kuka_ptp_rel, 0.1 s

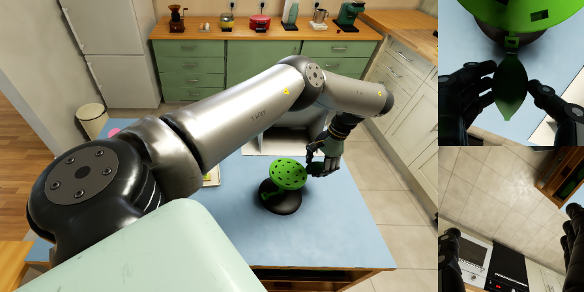R joints -11 146 19 103 -73 52 37, 463 -377 481, 0 0 -100, 0 100 0, 126, tips 0 -75 145, 23 74 147, 0 74 147, -23 74 147. L joints 95 10 -137 42 -69 39 21, 657 259 119, -15 4 -99, 22 97 1, 42, tips 0 29 145, 23 -26 146, 0 -30 147, -23 -26 146. Torso joints 852. Base. Head 54 46. Camera 103 65 720, 40 57 -72, 81 -58 0

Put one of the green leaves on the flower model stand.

L: PTP_REL {A1 -0.14, A2 0.01, A3 -0.21, A4 -0.29, A5 0.11, A6 0.17, A7 -0.19}
L: GRIP(27.5)
L: SET_thumb({thumb_x 0.0, thumb_y 1.0, thumb_z 1.0})
